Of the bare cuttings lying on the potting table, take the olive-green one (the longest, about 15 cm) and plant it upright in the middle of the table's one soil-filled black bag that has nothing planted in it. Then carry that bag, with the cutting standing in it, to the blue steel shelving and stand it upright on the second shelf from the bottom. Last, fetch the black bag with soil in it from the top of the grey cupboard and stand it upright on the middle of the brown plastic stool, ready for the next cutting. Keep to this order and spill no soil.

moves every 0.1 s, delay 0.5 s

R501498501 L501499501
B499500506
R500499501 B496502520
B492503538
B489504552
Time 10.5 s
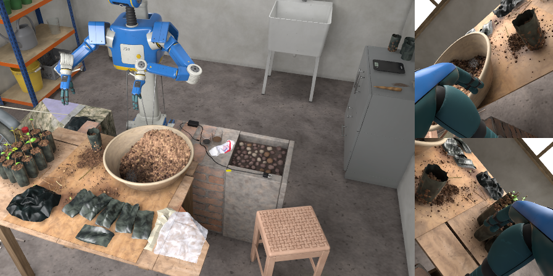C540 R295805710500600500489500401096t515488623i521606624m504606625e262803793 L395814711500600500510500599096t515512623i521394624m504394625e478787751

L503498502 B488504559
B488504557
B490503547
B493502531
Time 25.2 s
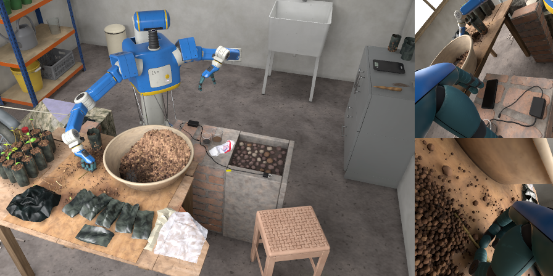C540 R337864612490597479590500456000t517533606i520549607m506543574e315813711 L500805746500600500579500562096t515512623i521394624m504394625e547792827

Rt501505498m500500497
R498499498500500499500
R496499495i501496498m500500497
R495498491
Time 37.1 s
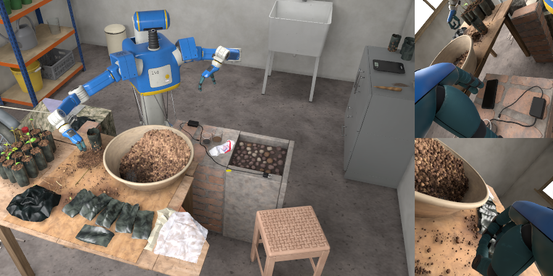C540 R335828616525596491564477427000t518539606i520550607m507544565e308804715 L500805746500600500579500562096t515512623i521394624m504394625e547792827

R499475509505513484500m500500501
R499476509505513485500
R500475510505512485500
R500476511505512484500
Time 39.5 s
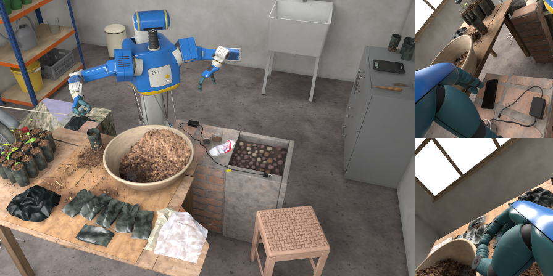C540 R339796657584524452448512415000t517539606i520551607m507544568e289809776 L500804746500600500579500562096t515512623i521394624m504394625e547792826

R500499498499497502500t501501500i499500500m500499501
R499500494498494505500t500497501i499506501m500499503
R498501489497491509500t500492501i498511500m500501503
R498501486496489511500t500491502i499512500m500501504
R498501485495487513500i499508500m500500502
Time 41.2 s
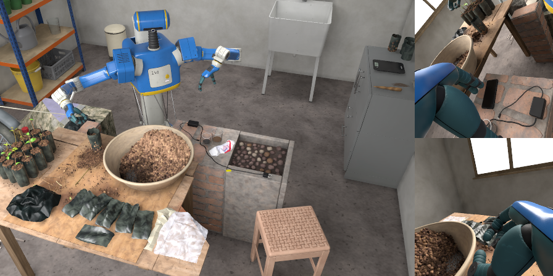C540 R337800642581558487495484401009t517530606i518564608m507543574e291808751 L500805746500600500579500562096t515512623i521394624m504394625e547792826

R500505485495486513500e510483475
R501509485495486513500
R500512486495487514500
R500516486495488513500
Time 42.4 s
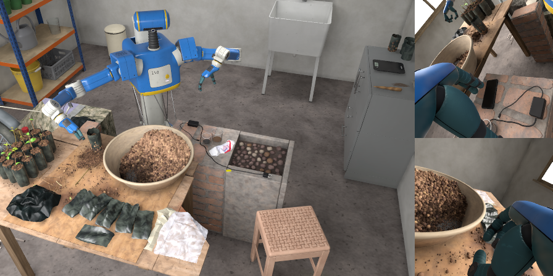C540 R336815624538592506560480422009t517530606i518564608m507543574e304795718 L500805746500600500579500562096t515512623i521394624m504394625e547792826

R501531489496488512500
R501533493496489511500
R501535497497492509500
R500530500498495506500
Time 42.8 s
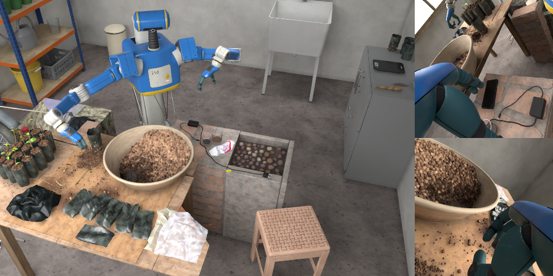C540 R335828618521598505576487436009t517530606i518564608m507543574e312797709 L500804746500600500579500562096t515512623i521394624m504394625e547792827

R500522501498497503500
R500510501
hold
hold
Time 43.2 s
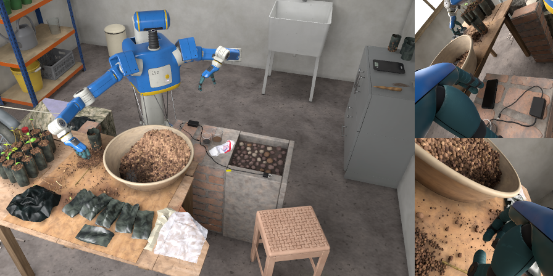C540 R335842614504600502587497450009t517530606i518564608m507543574e320799702 L500805745500600500579500562096t515512623i521394624m504394625e547792827

R501497501
hold
hold
hold
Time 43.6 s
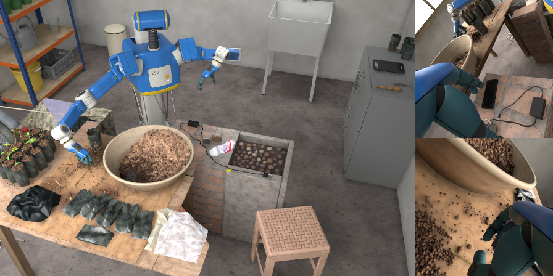C540 R335850613501600500588500453009t517530606i518564608m507543574e322803702 L500805746500600500579500562096t515512623i521394624m504394625e547792827

hold
R500497502
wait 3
R500507501500498501500t500502500i500499500
R499516502500496501500t500502499i500498499m500500499
R499522502500496501500t500503500i500497500m499500500
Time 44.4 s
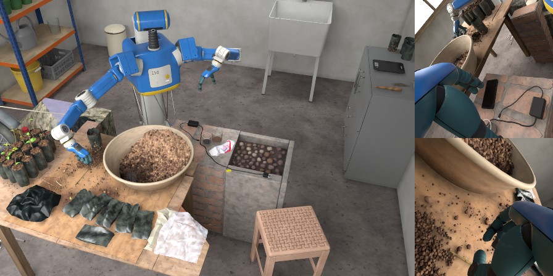C540 R335850614501600500588500453009t517530606i518564608m507543574e322803702 L500805746500600500579500562096t515512623i521394624m504394625e547792827

R499522502499496500500t500501499i500498499m500500499
R499519502t501503499i501497499m500500497
R500514502500499500500t500499500i500499500m500501500
R500507501t500501500i500498500m500501500
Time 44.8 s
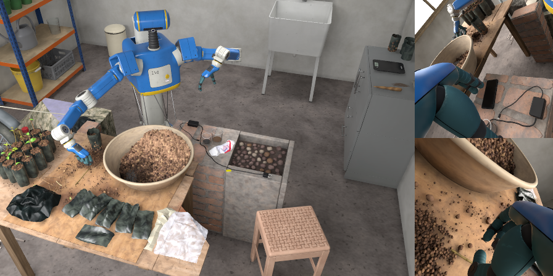C540 R335852614500600500589500455008t517531606i518564608m507543574e322803702 L500804746500600500579500562096t515512623i521394624m504394625e547792827

Rt500499501i500500501m500500502
Rt500502499i500498499m500500499
Rt500500501i500501501m500500501
hold
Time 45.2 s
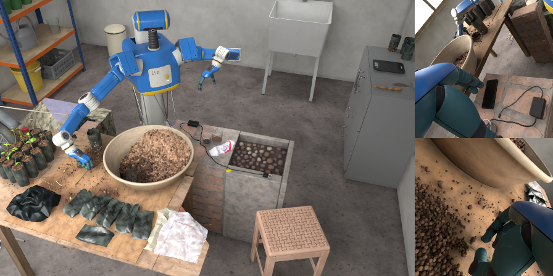C540 R334861614500600500591500459003t518534605i518561607m506543572e326806700 L500805746500600500579500562096t515512623i521394624m504394625e547792827

R500499502t500499501
R500501502
R500503501
R500503501
R500503501
R500504502
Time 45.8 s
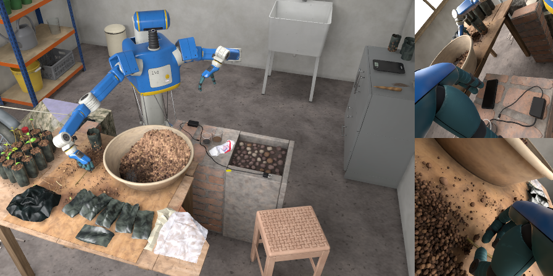C540 R334862614500600500591500459004t518534606i518561608m506544573e327807700 L500805746500600500579500562096t515512623i521394624m504394625e547792827

R500504501
R500498501
hold
R500498501
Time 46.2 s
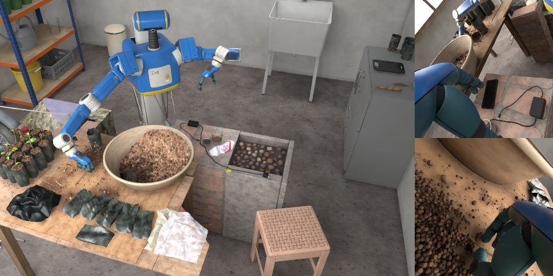C540 R334864614500600500591500459004t518533607i518561608m506544574e328807699 L500805746500600500579500562096t515512623i521394624m504394625e547792827

hold
hold
hold
Ri499500500
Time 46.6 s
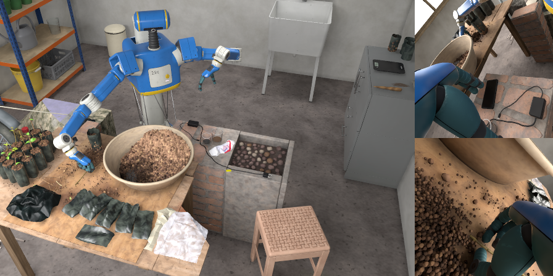C540 R334865614500600500591500459004t518533606i518561608m506544574e328807699 L500804746500600500579500562096t515512623i521394624m504394625e547792827

hold
hold
hold
hold
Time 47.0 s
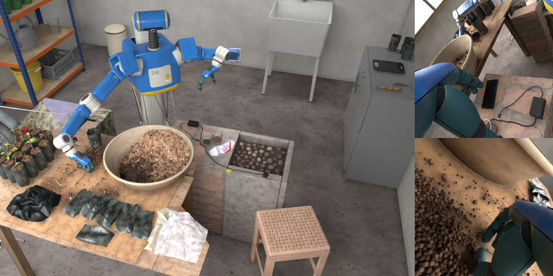C540 R334864614500600500591500459004t518533606i518561608m506544574e328807699 L500805746500600500579500562096t515512623i521394624m504394625e547792827

hold
hold
hold
hold
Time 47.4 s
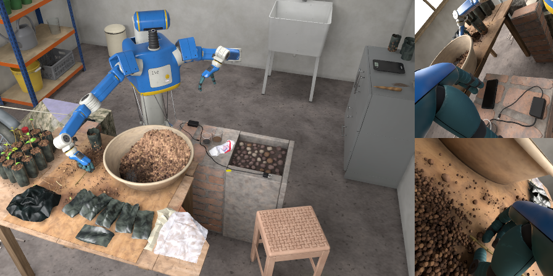C540 R334864614500600500591500459005t518533607i518561608m506544574e328807699 L500805746500600500579500562096t515512623i521394624m504394625e547792827

hold
hold
hold
hold
Ri500500499
hold
hold
hold
Ri500500501
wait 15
R500499501
hold
hold
Ri500499500
Rt500505500i501495500
hold
Ri501495500
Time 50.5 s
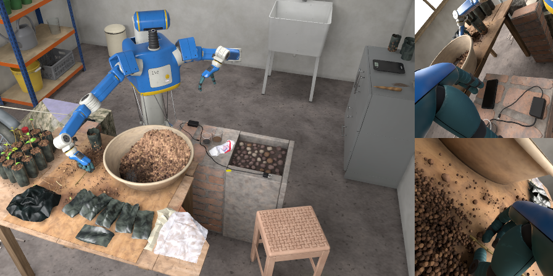C540 R334865614500600500591500459005t518533607i518561608m506544574e328807699 L500805746500600500579500562096t515512623i521394624m504394625e547792827

Ri500495500
Ri500495500
Rt500501500i500495500
Rt500499500i500499500
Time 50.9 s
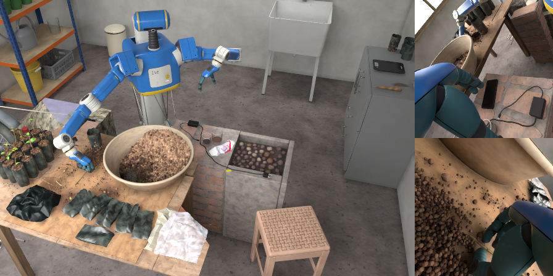C540 R334865614500600500591500459003t518534607i518560608m506544574e328807699 L500805746500600500579500562096t515512623i521394624m504394625e547792827

R500500502t500502498i500497498m500500499
Rt500505497i501495497m500500497
hold
R500499501m500500497
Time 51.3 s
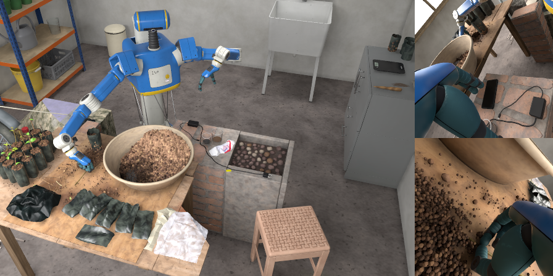C540 R334865614500600500591500459000t518538607i519553608m506544574e328807699 L500805746500600500579500562096t515512623i521394624m504394625e547792827

Rm500500497
Rm500500497
hold
Rm500500497
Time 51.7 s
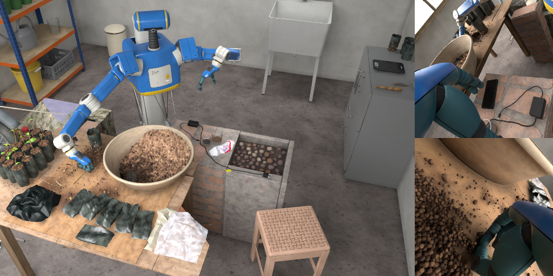C540 R334865614500600500591500459000t518537606i519552608m507544573e328807699 L500805746500600500579500562096t515512623i521394624m504394625e547792827

hold
R500498501
R500496501m500500497
R500494501
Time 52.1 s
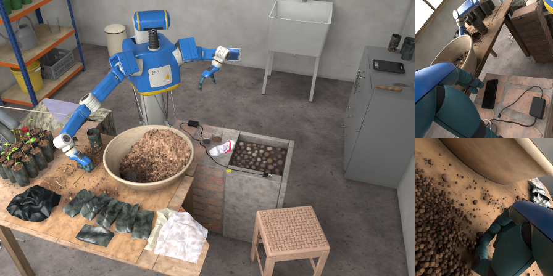C540 R334865614500600500591500459000t518537607i519552608m507544569e328807699 L500805746500600500579500562096t515512623i521394624m504394625e547792827

R500491501
R500488501m500501499
R501486501
R501487501
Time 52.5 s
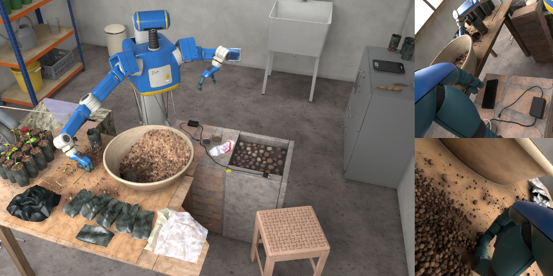C540 R334865614500600500591500459000t518537607i519552608m507544566e328807699 L500805746500600500579500562096t515512623i521394624m504394625e547792827

R500491501
hold
hold
hold
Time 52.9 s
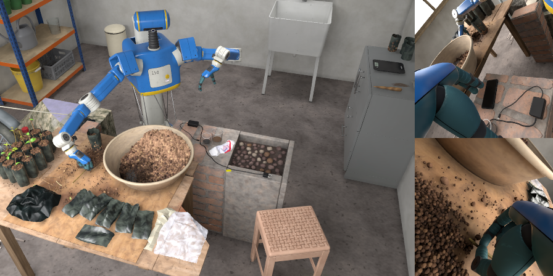C540 R334862614500600500591500459000t518537607i519552608m507544563e327807700 L500805746500600500579500562096t515512623i521394624m504394625e547792827

R500487501500502498500
R500475501501504495500
R499465501502505493500
R499461502503506491500
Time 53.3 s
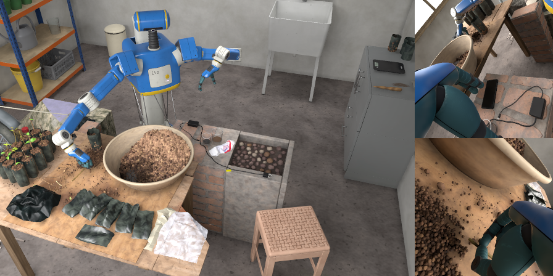C540 R334859614500600500591500459000t518537607i519552608m507545563e326806700 L500805746500600500579500562096t515512623i521394624m504394625e547792827

R499459503503508489500
R499463505504510488500
R498469506504511487500
R498473507505511485500
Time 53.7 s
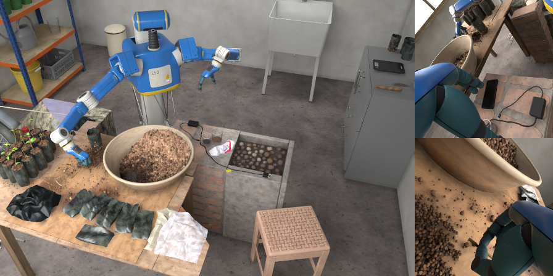C540 R334853614504600501590497456000t518537607i519552608m507545563e324805701 L500805746500600500579500562096t515512623i521394624m504394625e547792827

R499476508505511485500
R499476508505512485500
R499476508504512485500
R499476509504512484500e483506517
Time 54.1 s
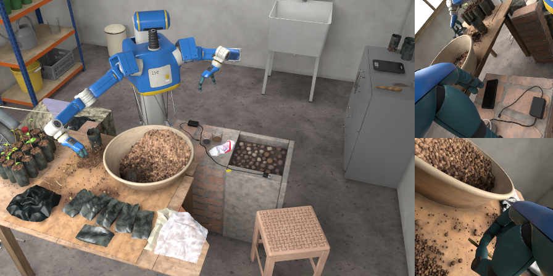C540 R334837615520598505582486445000t518537607i519552608m507545563e321800702 L500805746500600500579500562096t515512623i521394624m504394625e547792827

R499477509504511484500e484505518
R499477509505511484500
R500477508505511485500
R500478509505512485500
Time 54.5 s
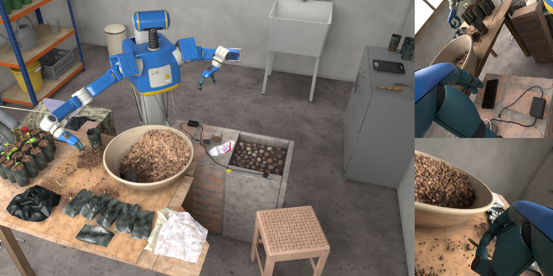C540 R334828618541591506567475430000t518537606i519552608m507545563e316801707 L500805746500600500579500562096t515512623i521394624m504394625e547792827

R500477509504512485500
R500477509504511485500
R500477509505511485500
R500478510505512484500
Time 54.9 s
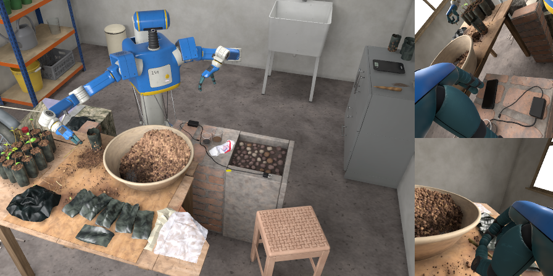C540 R334818621561579504548467419000t518538606i519552608m507545563e309804714 L500804746500600500579500562096t515512623i521394624m504394625e547792827

R500480511504512485500
R501481513504511485500
R502484515504511485500
R502488518504511485500e489509531
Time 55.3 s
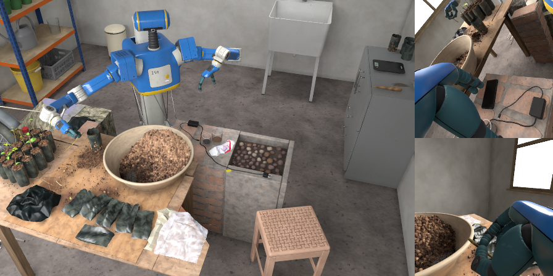C540 R335809623576565497526465410000t518538606i519552608m507545563e303807723 L500805746500600500579500562096t515512623i521394624m504394625e547792827

R502492521505511485500
R502494523505510486500
R503496526504510486500
R504498527504510486500
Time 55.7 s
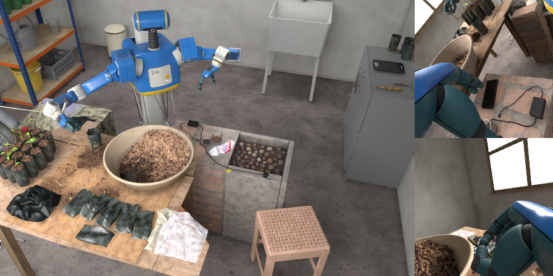C540 R335801627587548487503468405000t518538606i519552608m507545563e299812733 L500804746500600500579500562096t515512623i521394624m504394625e547792827

R504500528504511486500
R504499528504511486500
R504499529504511486500
R504499528504510486500
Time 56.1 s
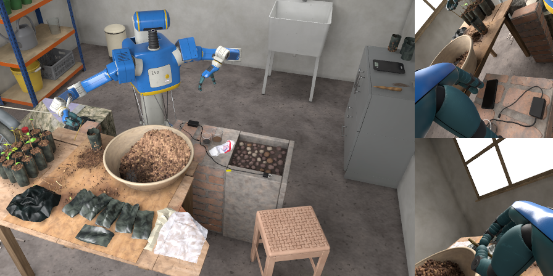C540 R336797635592531476482476404000t518538606i519552608m507545563e294815747 L500804746500600500579500562096t515512623i521394624m504394625e547792826

R504499527504510486500
R504499524503509488500
R504498519503507490500
R503499514502505493500
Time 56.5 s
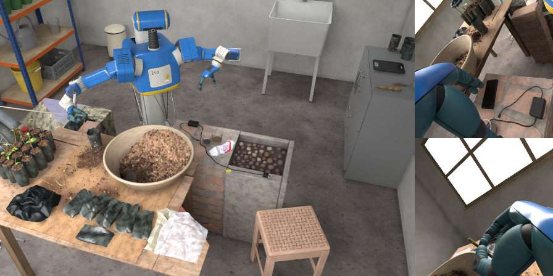C540 R337797646591515462463488408000t518538606i519552608m507545563e291816764 L500805746500600500579500562096t515512623i521394624m504394625e547792826

R502499507501502496500
R500499503
hold
hold
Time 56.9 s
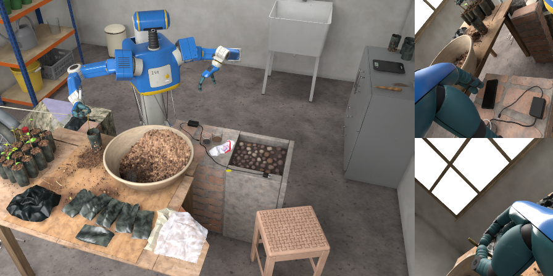C540 R338796656586501450450500414000t518538606i519552608m507545563e287802779 L500805746500600500579500562096t515512623i521394624m504394625e547792826

hold
R499503501497500499500
R500509500494500497500
R500514498492500496500
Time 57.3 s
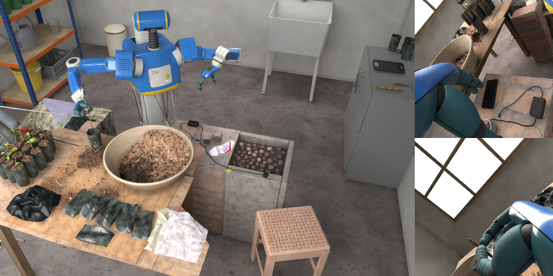C540 R339796658585497447447504415000t518538606i519552608m507545563e286792782 L500805746500600500579500562096t515512623i521394624m504394625e547792826

R501517498492500496500
R502522499495500497500
R502524500
R500520501
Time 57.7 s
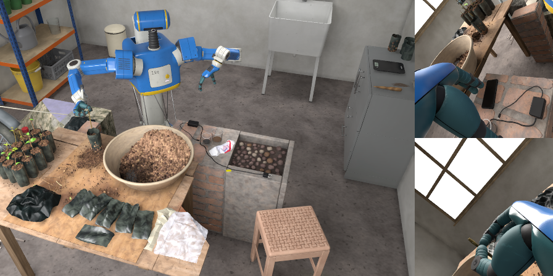C540 R339797658585495447447503415000t518538606i519552608m507545563e287796782 L500805746500600500579500562096t515512623i521394624m504394625e547792826

R499515501
R499513501
R500513501
R500513501
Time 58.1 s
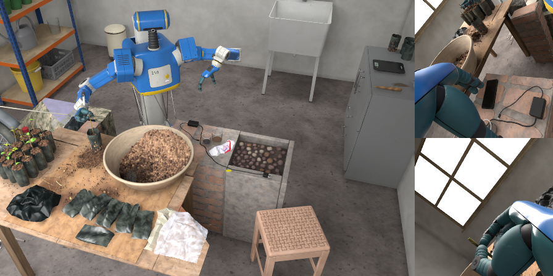C540 R339805657584486448447498415000t518538606i519552608m507545563e299830782 L500805746500600500579500562096t515512623i521394624m504394625e547792826

R500512501
R499512501
R499512501
R499512501
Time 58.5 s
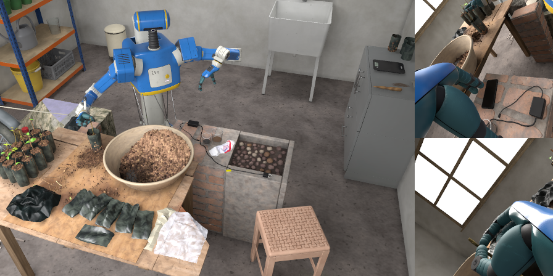C540 R339813657584486448447498415000t518538606i519552608m507545563e308840783 L500805746500600500579500562096t515512623i521394624m504394625e547792826

R500512501
R500512501
R500511501
R500506501
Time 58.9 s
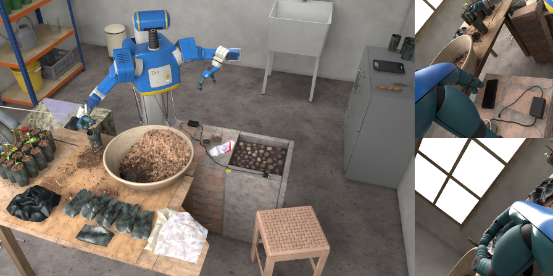C540 R339818657584486448447498415000t518538606i519552608m507545563e314846783 L500805746500600500579500562096t515512623i521394624m504394625e547792826

hold
R500499501
hold
hold
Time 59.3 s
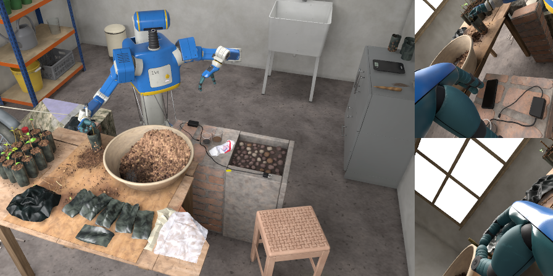C540 R339824657584486448447498415000t518538606i519552608m507545563e319850783 L500805746500600500579500562096t515512623i521394624m504394625e547792826

hold
hold
R498499501
hold
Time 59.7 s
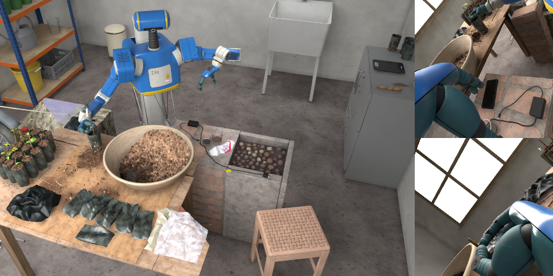C540 R339825657584486448447498415000t518538606i519552608m507545563e321851783 L500805746500600500579500562096t515512623i521394624m504394625e547792826

hold
hold
hold
hold
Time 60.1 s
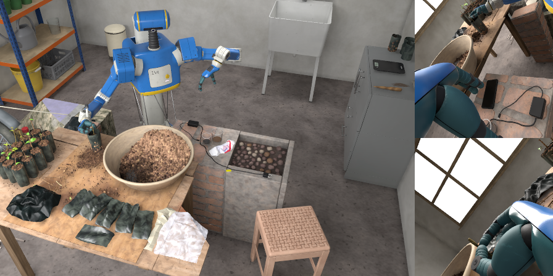C540 R339825657584486448447498415000t518538606i519552608m507545563e321851783 L500805746500600500579500562096t515512623i521394624m504394625e547792826

Rt500503499i501496498
Rt500501499i500499499
Rt500499500i500501500
Rt500497500i499504500
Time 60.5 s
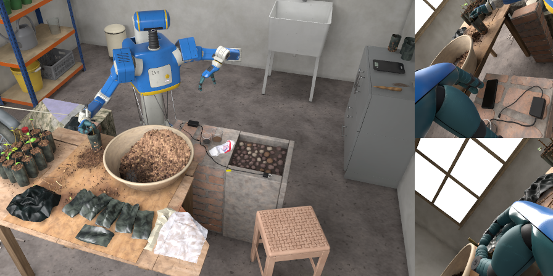C540 R339825657584486448447498415000t518538606i519552608m507545563e321851783 L500805746500600500579500562096t515512623i521394624m504394625e547792826

Rt500494501i499506500
Rt500495500i499508500m500498503
Rt500498500m500498507
Rm499499509
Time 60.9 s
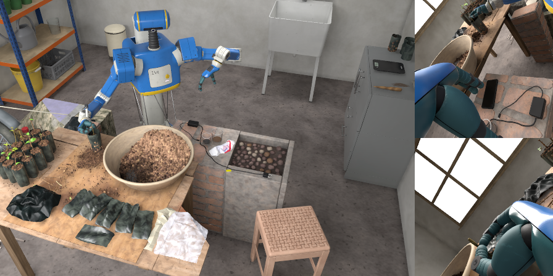C540 R339825657584486448447498415000t518538606i519552608m507545563e321851783 L500805746500600500579500562096t515512623i521394624m504394625e547792826

hold
R499496501501500503500m500501504
R499494501503500505500e476481504
R499492501505500507500m500500502e466471505
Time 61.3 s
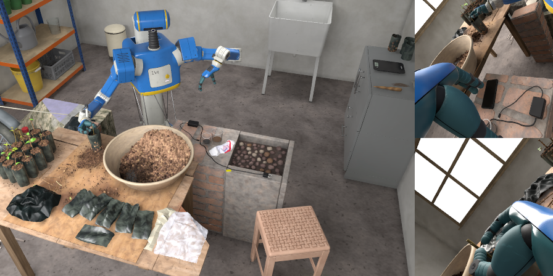C540 R339825657584486448447498415004t518533607i518559608m507544565e321851783 L500805746500600500579500562096t515512623i521394624m504394625e547792826

R500492501505500507500e466468504
R500493501504500507500
R501494501503500506500
R500496501
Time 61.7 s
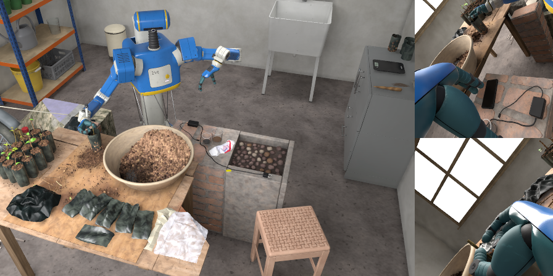C540 R339825657585489448447498415004t518533607i518561608m506543573e320850783 L500805746500600500579500562096t515512623i521394624m504394625e547792826

R500498501501500501500
hold
R500498501
hold
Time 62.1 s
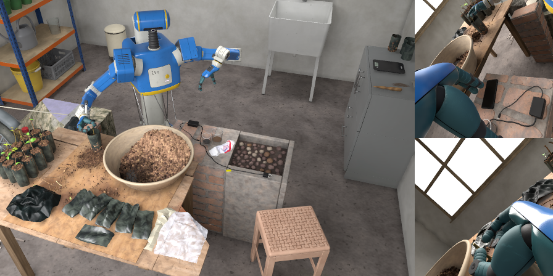C540 R339823657585501447447498415004t518533607i518561608m506543574e307838784 L500805746500600500579500562096t515512623i521394624m504394625e547792826

hold
hold
hold
R502499501t500504500i501495500
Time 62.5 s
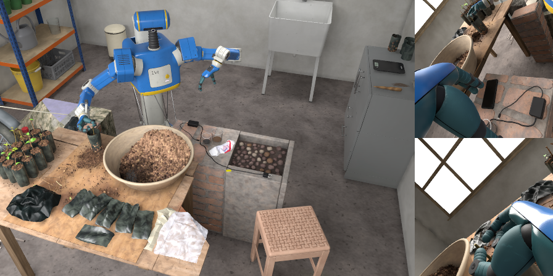C540 R339823657585503447447498415004t518533607i518561608m506543574e303834784 L500805746500600500579500562096t515512623i521394624m504394625e547792826

R504499501t500505500
Ri501495500
Ri500494500
hold
